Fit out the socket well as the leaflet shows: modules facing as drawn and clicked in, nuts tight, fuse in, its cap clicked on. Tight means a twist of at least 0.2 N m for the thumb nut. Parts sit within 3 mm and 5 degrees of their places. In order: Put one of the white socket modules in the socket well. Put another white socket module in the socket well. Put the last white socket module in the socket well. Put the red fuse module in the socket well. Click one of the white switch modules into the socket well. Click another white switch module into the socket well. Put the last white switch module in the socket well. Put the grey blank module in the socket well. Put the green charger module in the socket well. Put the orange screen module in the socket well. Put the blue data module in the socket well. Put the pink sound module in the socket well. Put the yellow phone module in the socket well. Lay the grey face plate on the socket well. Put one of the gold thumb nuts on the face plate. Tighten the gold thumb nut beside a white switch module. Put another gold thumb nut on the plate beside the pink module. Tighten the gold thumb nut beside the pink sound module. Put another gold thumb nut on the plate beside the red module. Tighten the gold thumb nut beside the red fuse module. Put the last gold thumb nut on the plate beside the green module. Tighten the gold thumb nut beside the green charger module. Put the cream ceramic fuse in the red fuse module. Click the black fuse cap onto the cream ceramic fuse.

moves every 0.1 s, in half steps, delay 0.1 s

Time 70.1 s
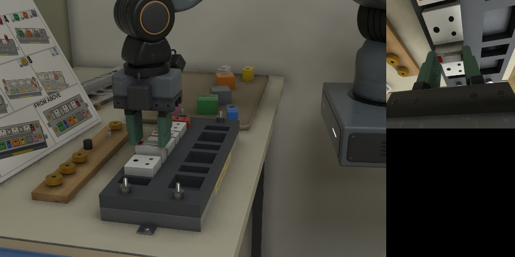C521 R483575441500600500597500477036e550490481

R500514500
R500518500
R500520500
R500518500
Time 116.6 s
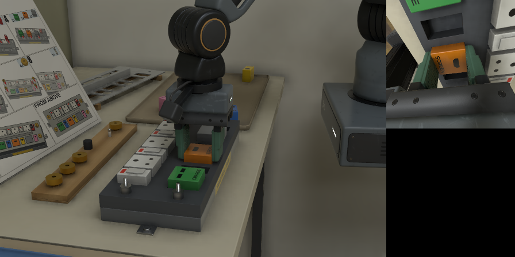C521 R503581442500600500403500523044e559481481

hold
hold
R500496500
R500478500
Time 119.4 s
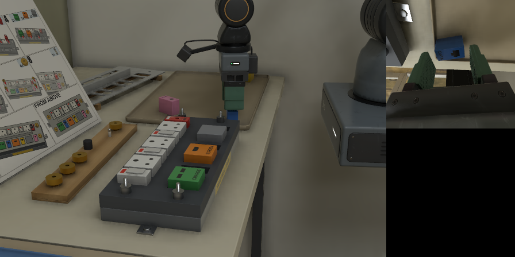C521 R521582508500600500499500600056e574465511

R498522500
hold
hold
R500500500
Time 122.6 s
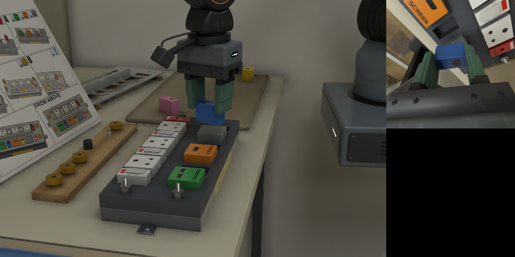C521 R507567455500600500415500553044e568471491

R474506398500456502500
R479518423500472502500
R485530451498488500500
R493534476498496500500
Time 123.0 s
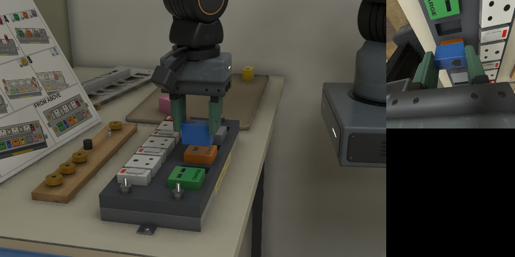C521 R502568434500600501403500524044e561480480

R499528490
R500514498
hold
hold
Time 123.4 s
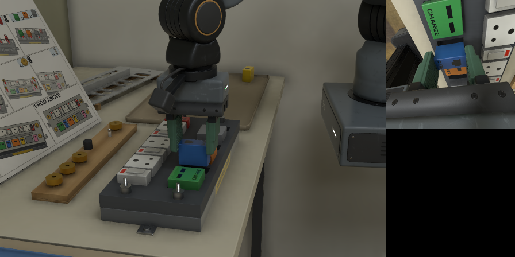C521 R501574431500600500403500522044e559483477

R500500500
hold
R500504500
R498510498
R498512498
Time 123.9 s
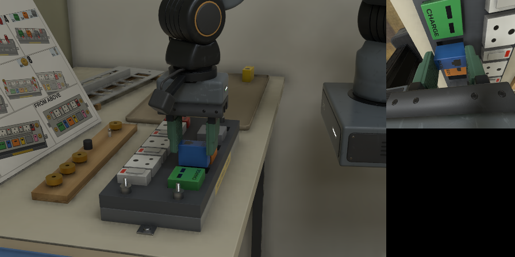C521 R501574431500600500403500522044e559483477

R500510500
R502510502
R500510500
R500512500
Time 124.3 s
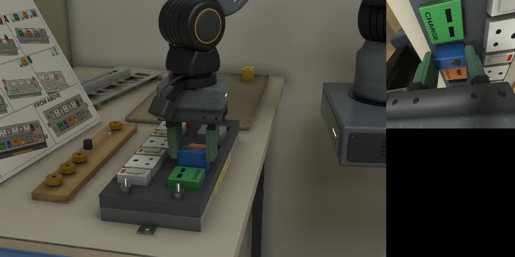C521 R501576431500600500403500522044e558484477

R500512500
R500510502
R500512502
R500514500
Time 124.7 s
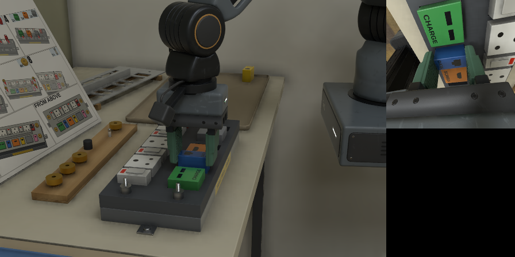C521 R500578431500600500403500522044e558485476

R500514500
R500514502
R500516502
R500518502
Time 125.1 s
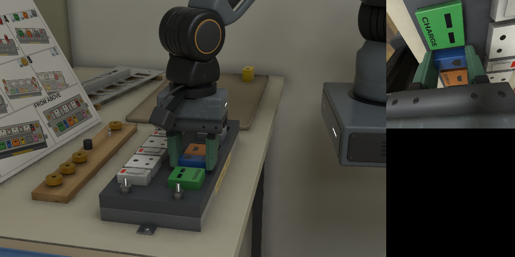C521 R500580431500600500403500522044e557486476

R500522500
hold
R500508502
R500504502
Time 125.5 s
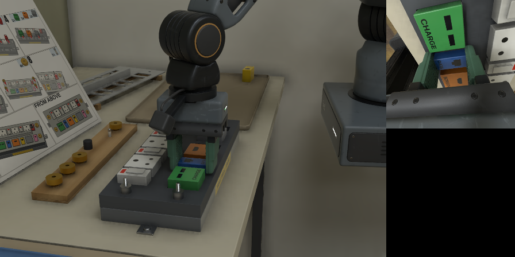C521 R500581431500600500403500522044e557486475

R500498502
R500496502
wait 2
R500500500
hold
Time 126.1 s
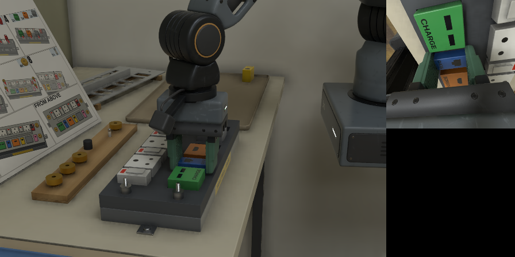C521 R500581431500600500403500522044e557486476

hold
hold
R500500502500500500512
hold
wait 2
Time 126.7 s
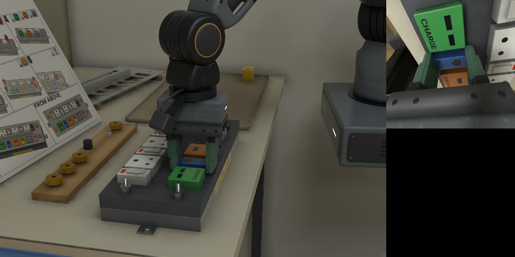C521 R500581431500600500403500522044e557486476

hold
hold
R500496500
R500478500
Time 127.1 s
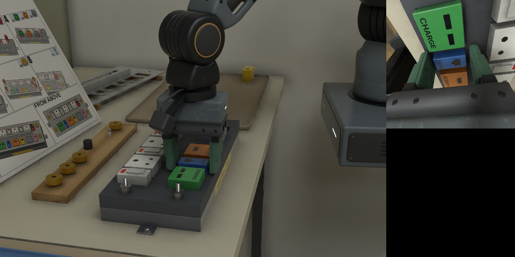C521 R500581431500600500403500522056e557486476

R500458506
R496454536500502500500
R490462572500504500500
R486478597500508500500
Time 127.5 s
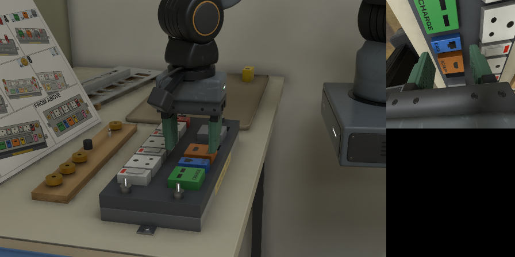C521 R500573436500600500403500523056e559482479

R488492605500514500500
R488500607500518498500
R485500609500522498500
R485500609502522500500
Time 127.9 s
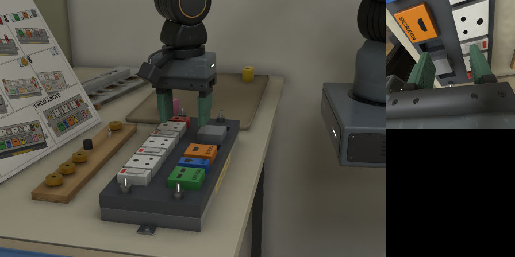C521 R497571459500600499406501534056e560476490

R486500607502522500500
R486500607502522500500
R485500609502522500500
R485500609500524500500
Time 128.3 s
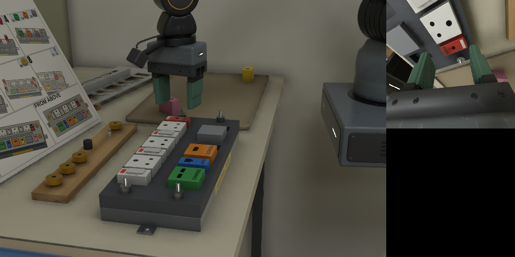C521 R493571482500600500413500549056e560473500

R486500607500524500500
R486500607502522500500
R486500607502522500500
R486504605500518500500
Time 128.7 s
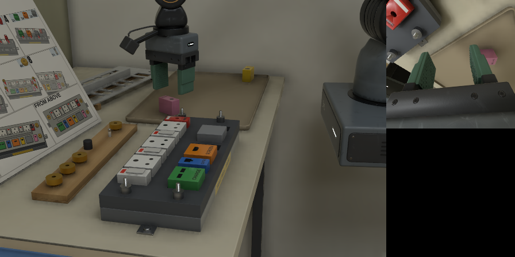C521 R490571506500600500423500564056e559473509

R486510601500514500500
R489522578502510500500
R493534548
R497536522
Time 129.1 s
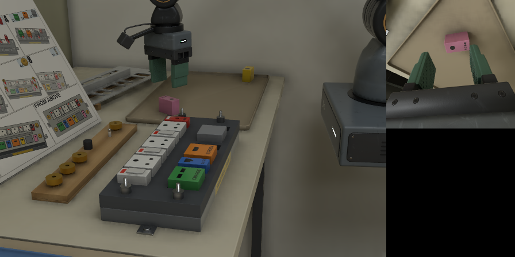C521 R487575525500600500429501571056e556475517

R500528508
R500516502
hold
hold
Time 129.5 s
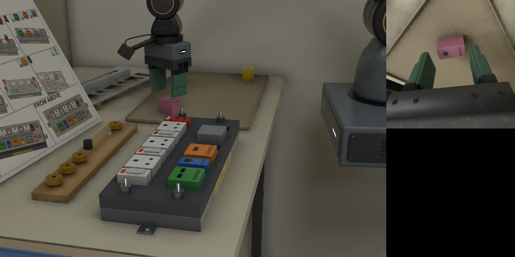C521 R487580527500600500429500571056e553477519

hold
R500512498
R498526500
R498530500
R500522500
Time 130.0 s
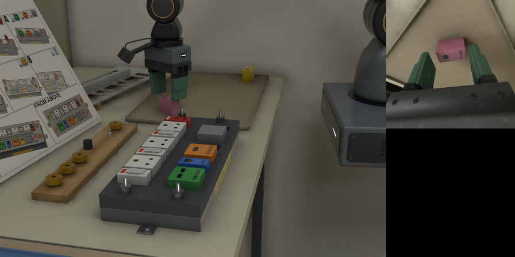C521 R487583527500600500429500571056e552479519

R502512500
hold
hold
R500498500500498500460
R500500500500498500460
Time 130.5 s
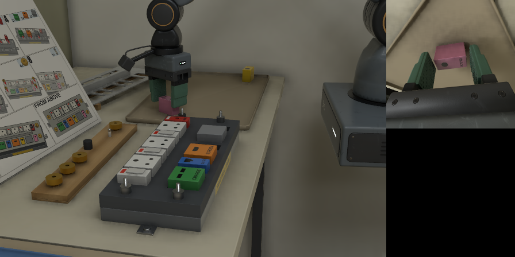C521 R487586527500600500429500571056e550480519

R500500500500500500460
hold
R500500500500500500460
R500500500500500500490
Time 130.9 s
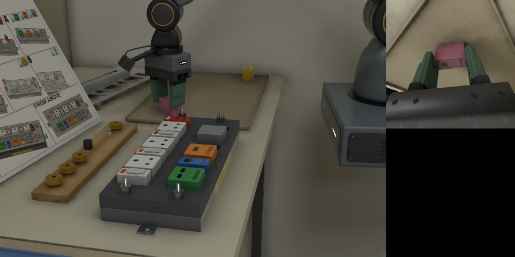C521 R487586527500600500429500570044e550480519

R500500500500500500490
R500500500500500500490
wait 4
R500480500
R500454498500502500500
R502428492500510500500
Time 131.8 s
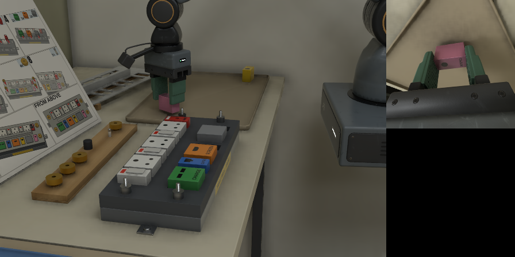C521 R487583527500600500429500570044e551479519

R507418484500522500500
R516434467500546500500
R523462451500570500500
R523484447500580498500
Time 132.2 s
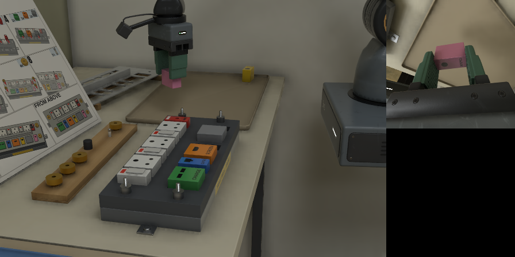C521 R490568522500600500449500586044e559472517

R523496449500582498500
R523500451500582500500
R523500449500582500500
R523500449498582500500
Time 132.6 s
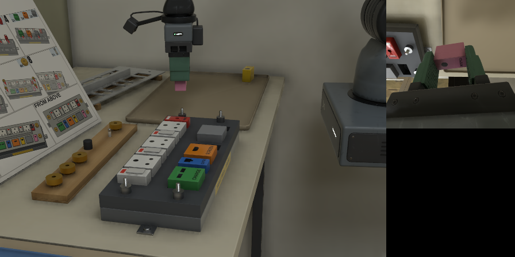C521 R495567510500600501508499600044e564469512

R523500451498582500500
R523498451500582500500
R525500451500584500500
R523500451500584500500
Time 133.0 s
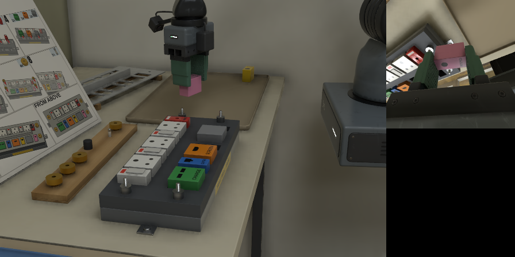C521 R500567500500600500564500576044e568468509

R523500451500582498500
R523500449500582498500
R525500449500582500500
R527502444500580500500
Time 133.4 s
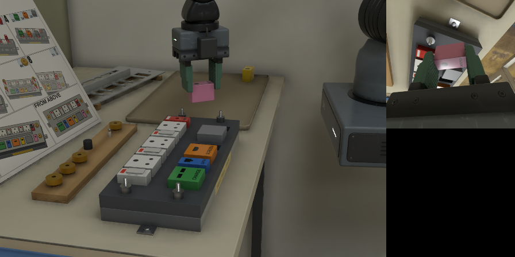C521 R505567489500600500597500525044e571467505

R528506440500574500500
R523518449500550500500
R516526465498526500500
R509528483498510500500
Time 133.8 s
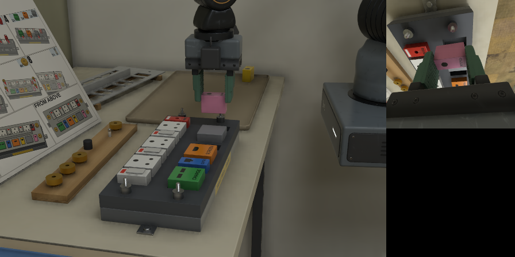C521 R511570477500600500598500480044e572466501

R504524494
hold
R500504500
hold
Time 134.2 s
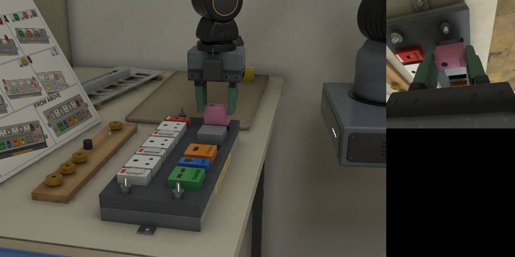C521 R511574476500600500597500478044e570468500

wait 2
R500504500
R500510500
R498512500
R498510502
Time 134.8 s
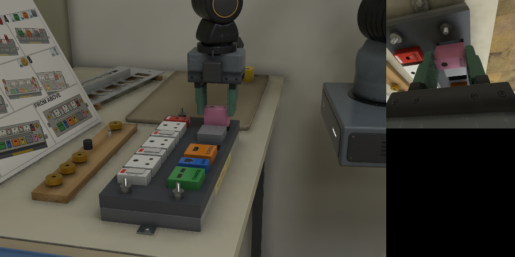C521 R511575476500600500597500478044e570468499

R500510502
R502510500
R500512500
R498510500
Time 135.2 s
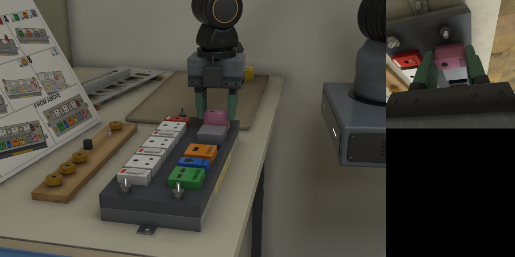C521 R511577476500600500597500478044e568469499

R500510500
R500512500
R500514500
R498512500
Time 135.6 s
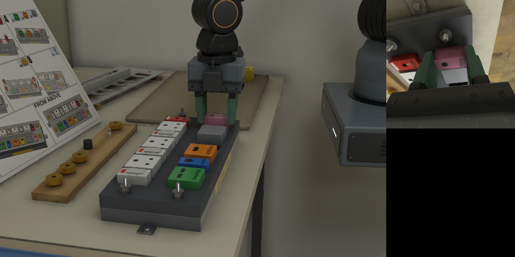C521 R511579476500600500597500478044e567469498

R498512500
R500516500
R500518500
R498520500
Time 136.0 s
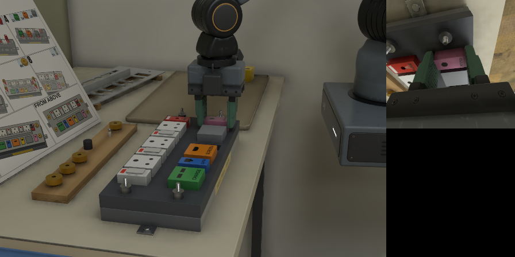C521 R511580476500600500597500478044e566470498

R498516500
R498512500
R498506500
R498502500
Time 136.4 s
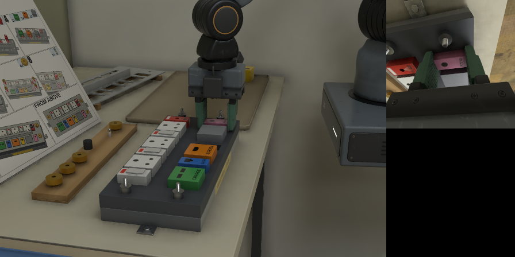C521 R511581476500600500597500478044e566470498

R498498500
hold
hold
R498498500500500500512
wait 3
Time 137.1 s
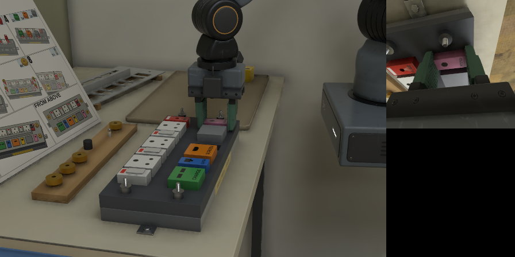C521 R511581476500600500597500478044e566470498

hold
hold
R502494500
R502474502
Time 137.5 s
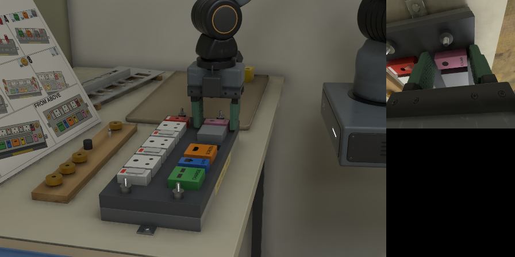C521 R511581476500600500597500478056e566470498

R503456514
R509456547500498500500
R517468579500494500500
R524482598500484500500
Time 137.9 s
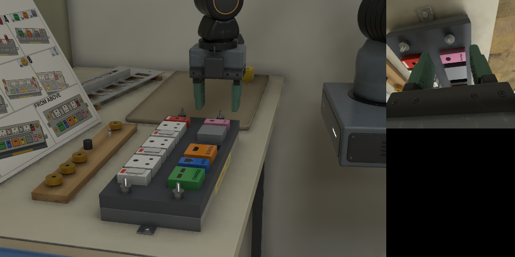C521 R513573483500600500598500479056e571467501

R526494604500472500500
R526500606500462500500
R525502610502456500500
R525502610502452500500
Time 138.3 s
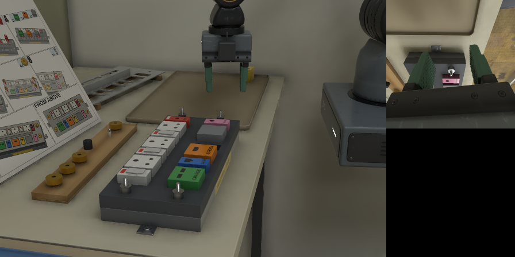C521 R518571505500600499600500501056e578463510

R524500608502452500500
R526500608502450500500
R526500608502450500500
R526502608500452500500
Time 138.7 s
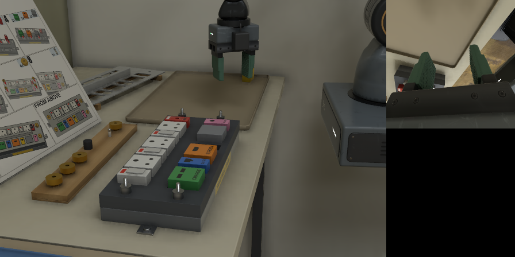C521 R523571528499600500593501537056e582462516

R525502610500452498500
R525500610502450498500
R525500610502450500500
R523502610502450500500
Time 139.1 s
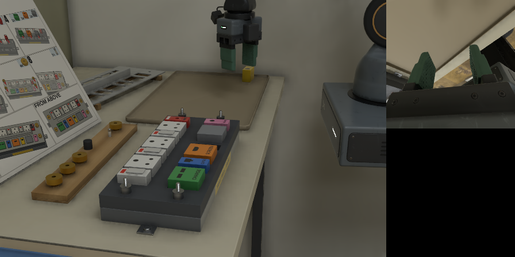C521 R528571552500600499574500567056e582462523

R523502610502452500500
R526500608502454500500
R526502608502456500500
R523504610502464500500
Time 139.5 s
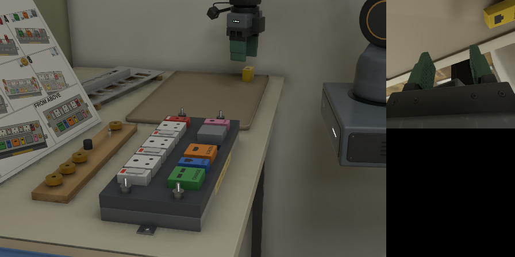C521 R534571575500600500547501588056e581465531

R522512600502476500500
R518528573502486500500
R509538545
R503534520
